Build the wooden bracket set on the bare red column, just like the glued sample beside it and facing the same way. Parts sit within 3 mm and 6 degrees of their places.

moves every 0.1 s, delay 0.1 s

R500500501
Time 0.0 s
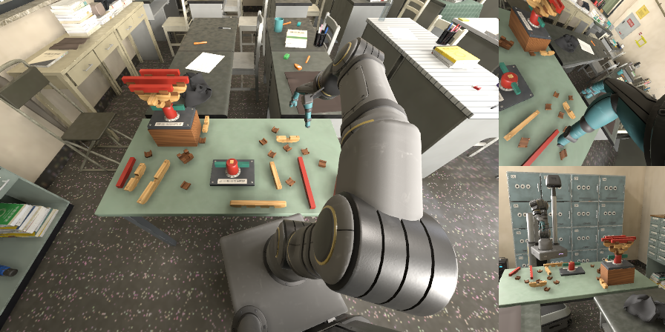C555 R539589355500600500471500596081t513490603i518589604m503590605e530548256 E483555

R500497501
R500490501e500491500
R500481501e500482500
R501474501e500475500
R501472501e500473500
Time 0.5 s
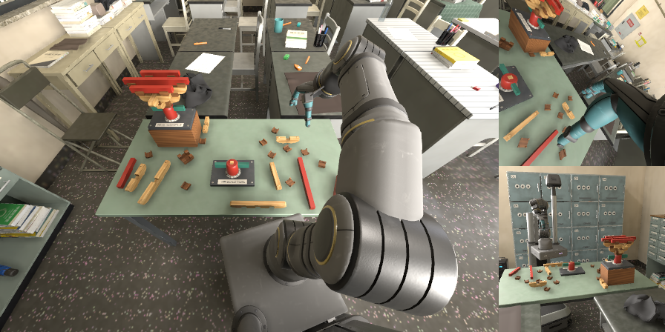C555 R537587359500600500470500595081t513490603i518589604m503590605e529546259 E483555

R500474501e500473500
R500480501e500476500
hold
hold
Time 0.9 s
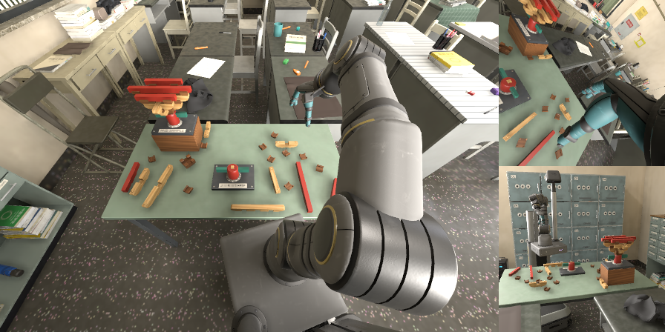C555 R536586359500600500471500596081t513490603i518589604m503590605e527544259 E483555

hold
hold
B499502497
B497511486
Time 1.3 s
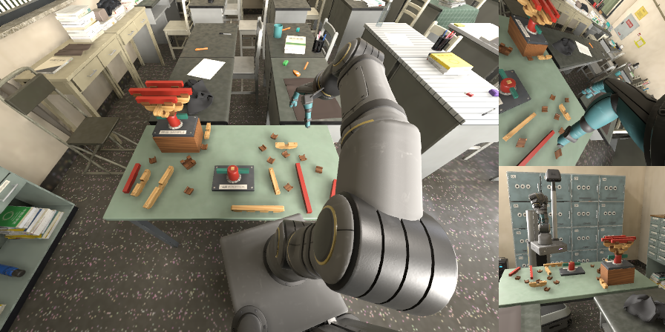C555 R538587358500600500470500596081t513490603i518589604m503590605e530545259 E483555

B495525469
B493539453
B492548441
B491551436
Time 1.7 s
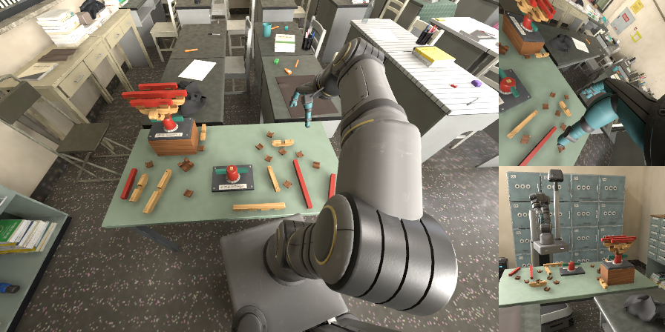C555 R536588355500600500473500596081t513490603i518589604m503590605e524546256 E483555

B491550437
B492544445
B494533458
B496519476
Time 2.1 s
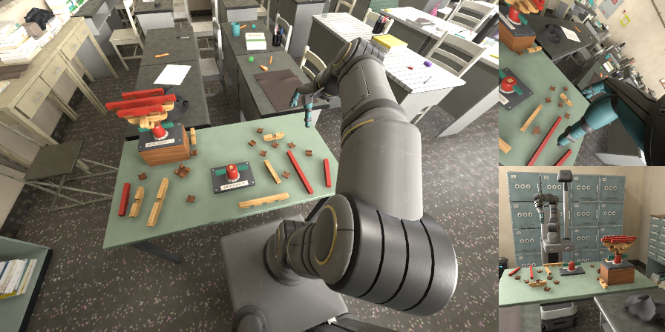C555 R539585355500600500473500596081t513490603i518589604m503590605e528544256 E483555

hold
hold
hold
hold
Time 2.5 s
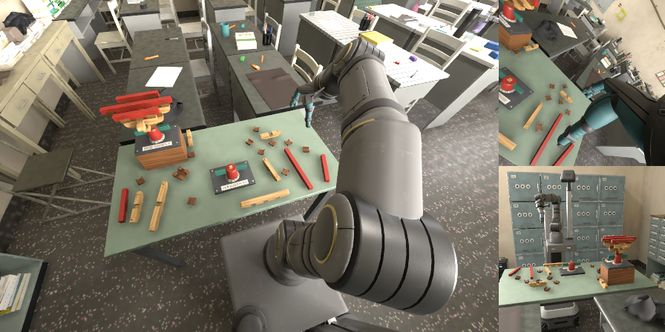C555 R538588359500600500470500595081t513490603i518589604m503590605e529547260 E483555

hold
hold
hold
R492499502500498500500t500505501i500495501m500495500
R481499503500496500500
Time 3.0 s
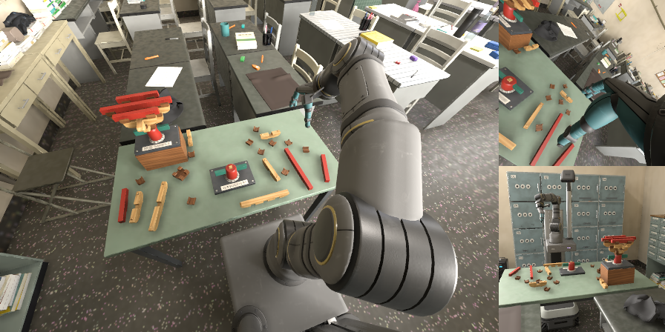C555 R538588359500600500470500595081t513490603i518589604m503590605e529547259 E483555

R466508505500493500500i500495501m500495500
R454520506500490500500t500503500i500499500m500499500
R446532507500488500500t500510501i500494501m500498500
R442537507500487500500t500502500i500498500m500498500
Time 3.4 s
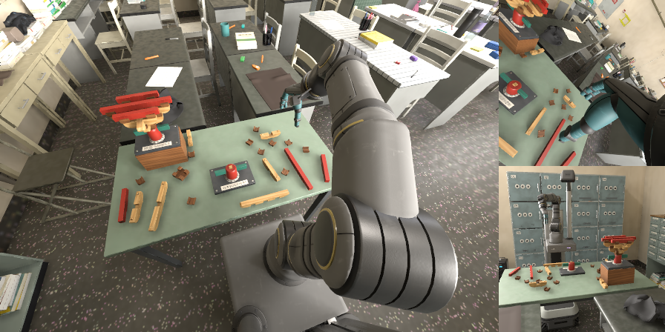C555 R530589360500600500465500594077t513495604i518583605m503584605e529547259 E483555

R441540507500487500500t500507501i500496501m500497500
R441541506500487500500t500497499i500502499
R441542506500487501500m500499500
R442541506500487501500i500502499
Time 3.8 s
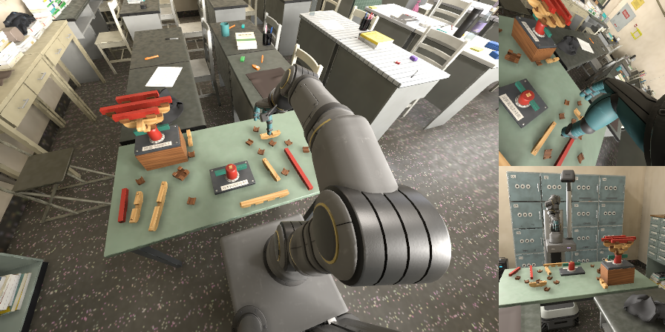C555 R508603362501600500450501587067t513501605i518580606m503582605e529546264 E483555

R442541506500487501500t500498500
R441541506500487500500
R441541505501487500500
R441541505501487501500
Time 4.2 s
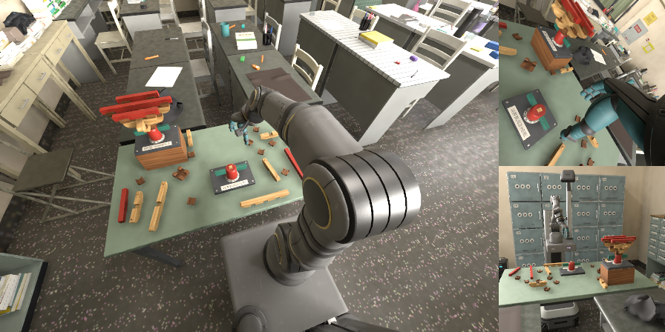C555 R489617364500600499438501578072t513497604i518582605m503582605e528546274 E483555

R441541505501487501500
R441542505500487501500
R441542506500487501500
R441542506500487501500
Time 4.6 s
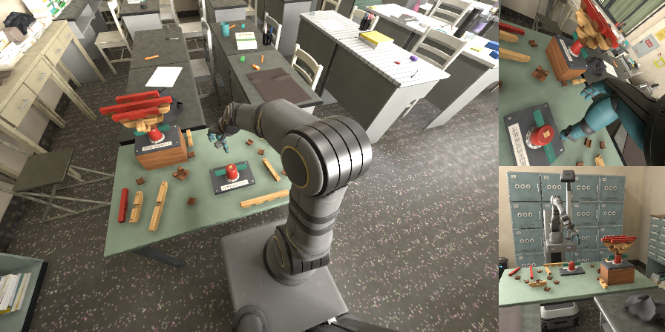C555 R469632365501600500426501568072t513497604i518582605m503582605e523548289 E483555

R441542505501487501500
R442542505501487501500
R442542505501487501500
R443543505501488501500
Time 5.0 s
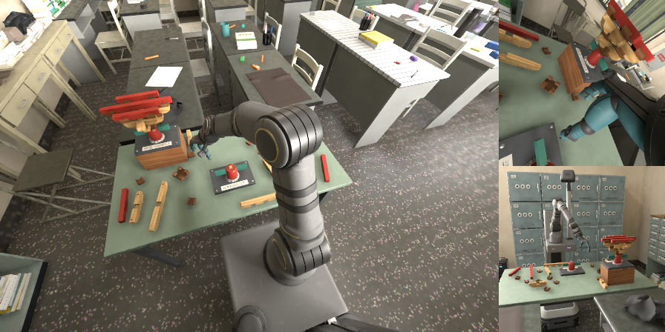C555 R449646366500600499417501556072t513497604i518582605m503582605e515556304 E483555

R443544505501491501500
R445546504
R450547503
R457547503
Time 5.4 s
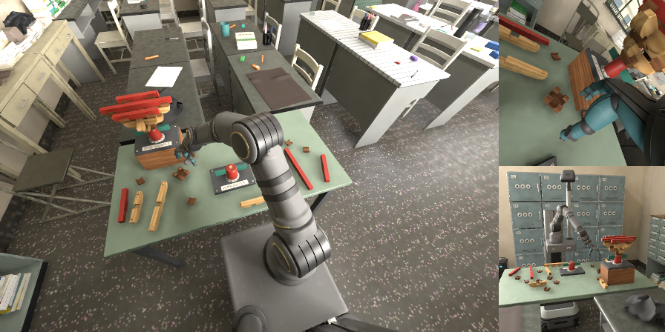C555 R430661367500600500411500546072t513497604i518582605m503582605e502569315 E483555

R470541503
R482533502
R492520502
R498510501500500500500
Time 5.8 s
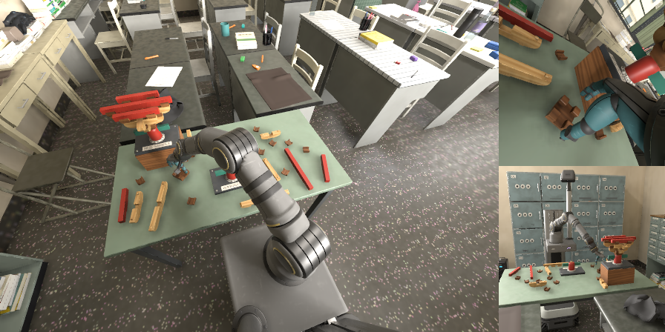C555 R418675368500600500411500546072t513497604i518582605m503582605e492583318 E483555

hold
hold
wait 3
R501498501
hold
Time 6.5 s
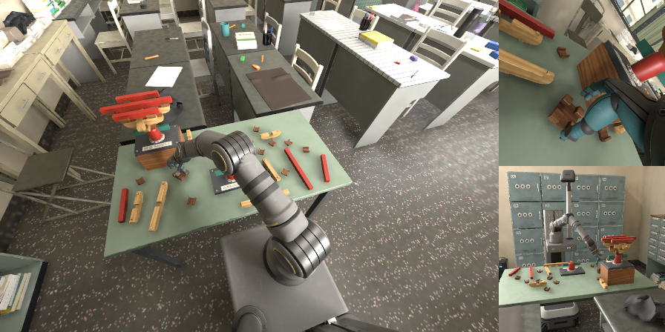C555 R417678368500600500411500546072t513497604i518582605m503582605e491585318 E483555

R501498501
hold
hold
R501506501
R501512502
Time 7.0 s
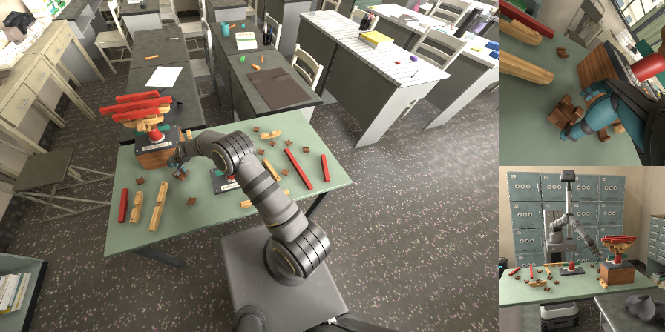C555 R417677368500600500411500546072t513497604i518582605m503582605e491585318 E483555

R501518502
R501520501
R501519500
R501516500
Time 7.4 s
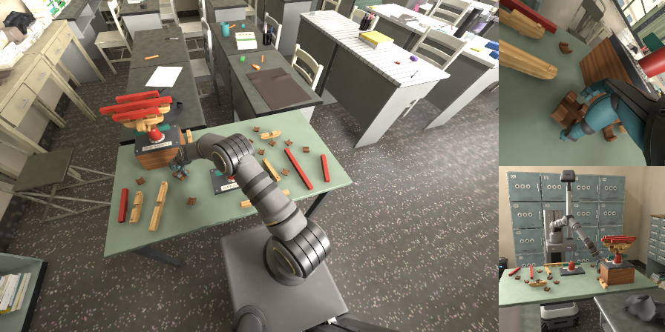C555 R417684368500600500411500545072t513497604i518582605m503582605e491589320 E483555

hold
R501505500
hold
hold
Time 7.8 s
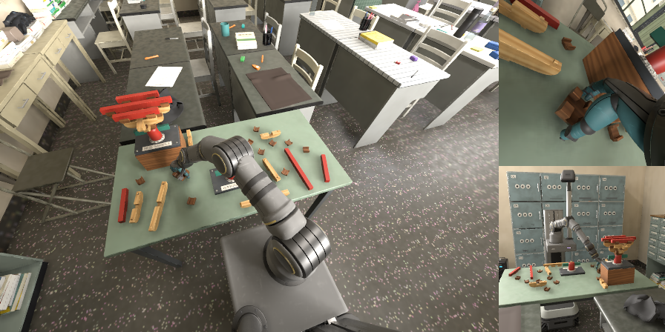C555 R417687368500600500411500545072t513497604i518582605m503582605e490592321 E483555

hold
Rt501507500i500494500m500494500
Rt502510500i500490500m500490500
hold
Rt501505500
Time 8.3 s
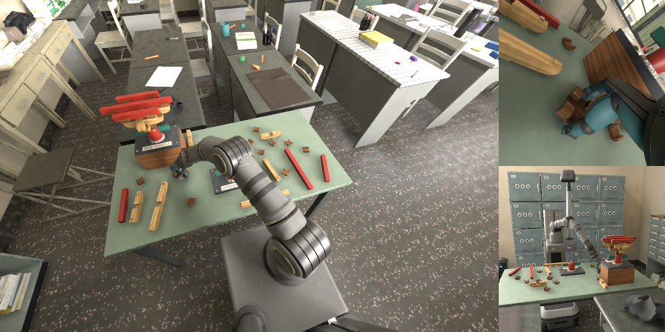C555 R417687368500600500411500546058t514504605i518574605m504575605e490592321 E483555

hold
Rt500503500
Rt500505500i500498501
Rt500506500m500498500
Rt500507500i500497501
Rt500507500i500496500m500497500
Rm500496499
Rt499507500i500495498
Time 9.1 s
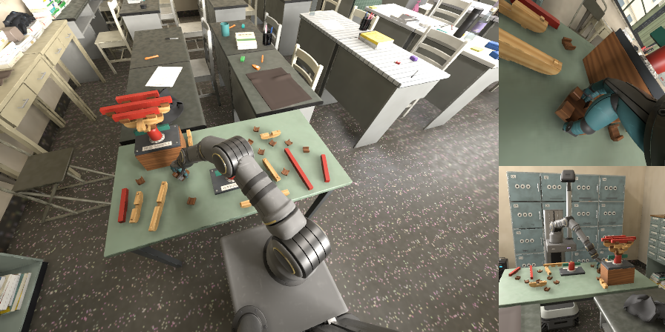C555 R417687368500600500411500546053t514507605i518573606m504573605e490592321 E483555

Ri500496498m500496499
hold
R501494501
R502486501500501500500
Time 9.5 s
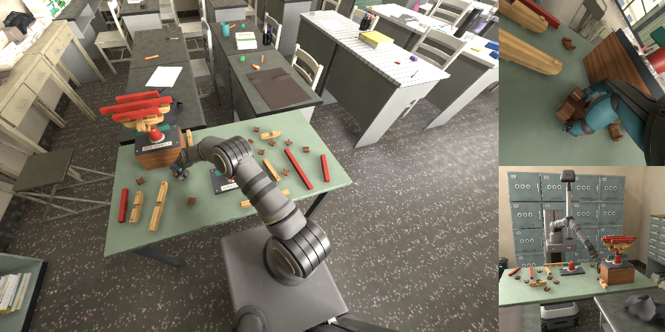C555 R417687368500600500411500546052t514507605i518572604m503572605e490592321 E483555

R510477501500504500500
R522470500500509500500
R533467499500514500500
R539469499500516500500
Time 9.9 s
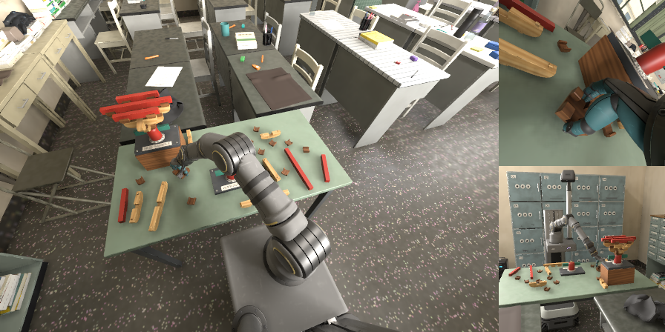C555 R420681369500600500413500549052t514507605i518572604m503572605e492586319 E483555

R533476498500513500500
R522485499500508500500
hold
hold
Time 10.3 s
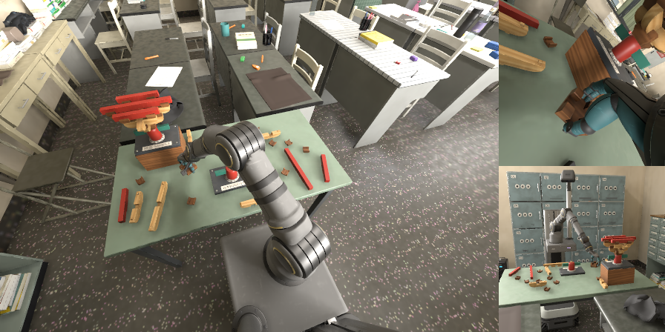C555 R430672368500600500421499562052t514507605i518572604m503572605e496574314 E483555

hold
hold
R513492500500505499500
R527485500500510499500
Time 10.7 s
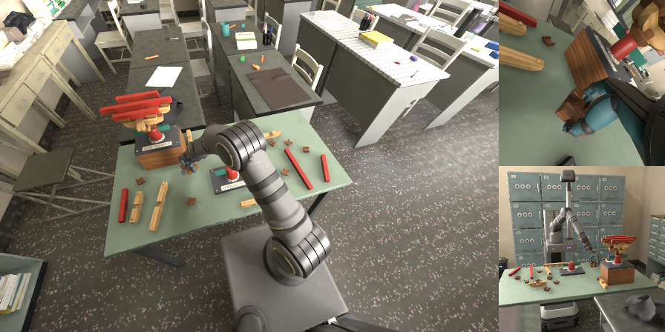C555 R431672368500600500422500563052t514507605i518572604m503572605e496573314 E483555

R542477499500516498500
R552474498500519498500
R557473498500522498500
R560475498500523498500
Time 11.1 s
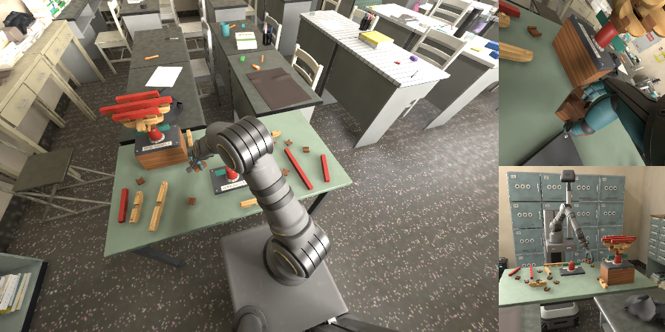C555 R445665368502600500434501575052t514507605i518572604m503572605e498565307 E483555

R562478499499523498500
R563482499499522498500
R561489499499521498500
R556497500500518498500
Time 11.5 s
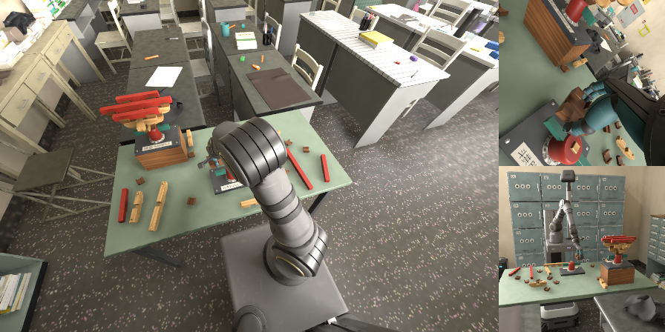C555 R465658367503600499456502590052t514507605i518572604m503572605e502557295 E483555

R542505500500513499500
R527511501
R514510501
hold
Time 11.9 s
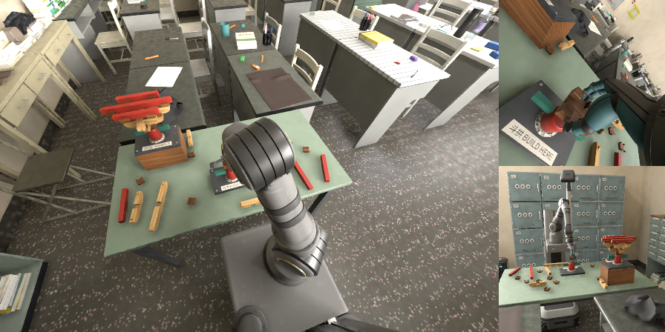C555 R478659367504600499469502595052t514507605i518572604m503572605e504554293 E483555

hold
hold
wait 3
R500501500
hold
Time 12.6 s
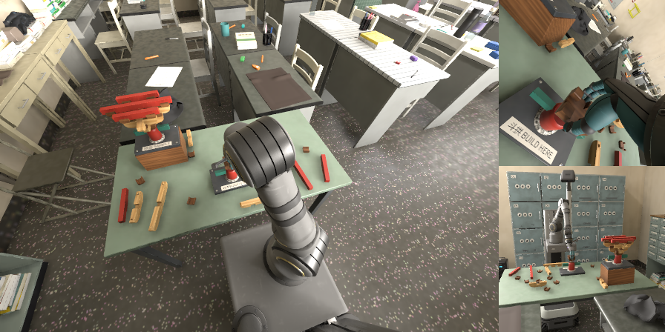C555 R479660367504600499469503595052t514507605i518572604m503572605e505555294 E483555

hold
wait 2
R501503500
R501507500
R501509500
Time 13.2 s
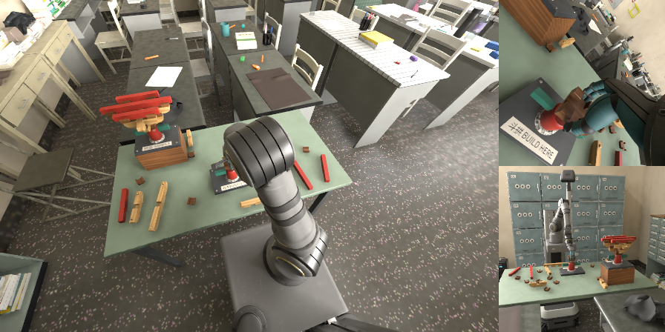C555 R479661367504600499469503595052t514507605i518572604m503572605e504555294 E483555

R501509500
R501508501
R500508500
hold
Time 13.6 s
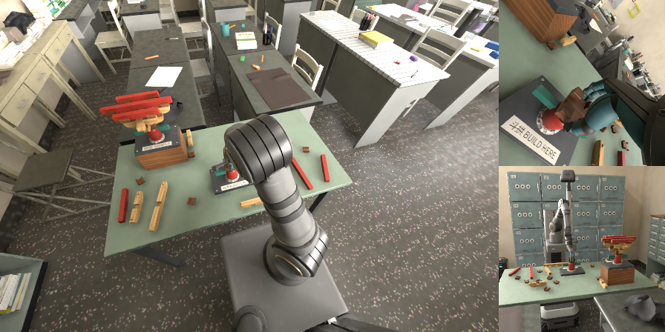C555 R479664367504600499469503595052t514507605i518572604m503572605e504556296 E483555

R500503500
hold
R501500501
hold
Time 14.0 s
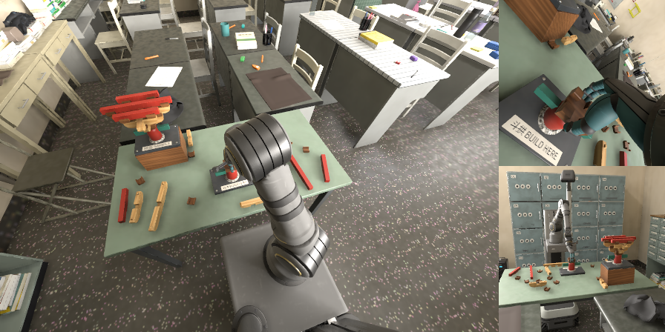C555 R479666367504600499469503595052t514507605i518572604m503572605e504556298 E483555

hold
Rt497487499i500509500m500513500
Rt496482498i499512500m500522498
Rt496481497i499513499m500522498
Rt499494499i500506500m500506499
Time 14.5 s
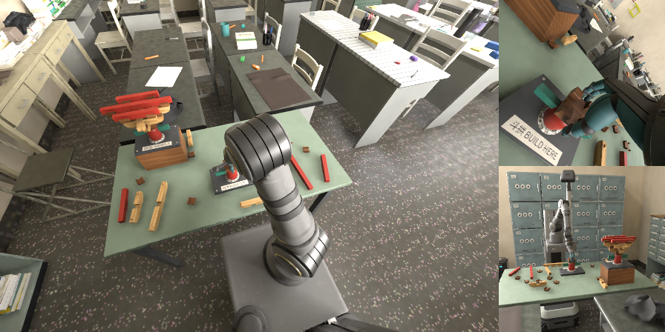C555 R479666367504600499469503595070t512498605i518579604m503583605e504556298 E483555

Rt500504501m500494501
Rt501507502i501499502m500491502
Rt501506501i500498501m500494501
hold
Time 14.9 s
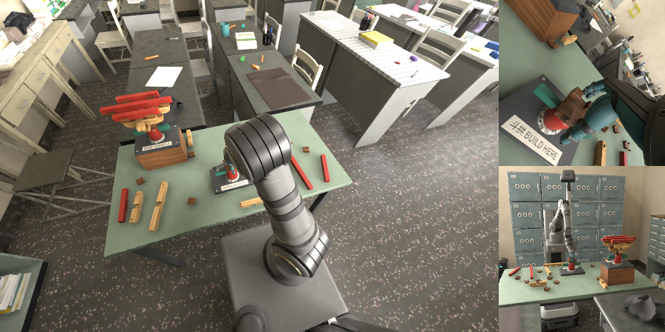C555 R479665367504600499469503595080t510494604i518585605m503586605e504556298 E483555

hold
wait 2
R501490500t502501500i500498500m500497500
R499480500t502505501i500496501
R493471497500496500500t501501500i500498500
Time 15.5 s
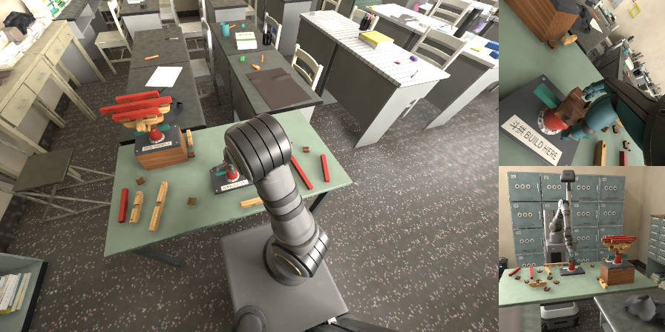C555 R479665367504600499469503595073t512497604i517582605m503583605e504556297 E483555

R484469492500491500500
R469475483500485500500
R454484475500480501500t500499500
R443493470500477501500
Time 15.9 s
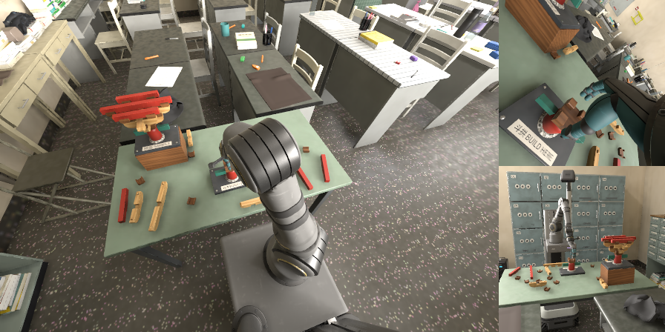C555 R474655365504600499462502592069t513499605i517580605m503581605e506553290 E483555

R439498468500476501500
R437502468500476501500
R437505467500476501500
R437507468499476501500
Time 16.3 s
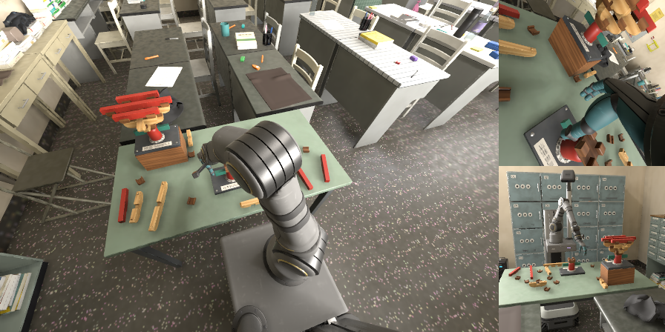C555 R455654354504600501438502579070t513498605i517580605m503581605e505553289 E483555

R437508468499475501500
R437510469499475501500
R437511469500475502500
R437512470500476502500
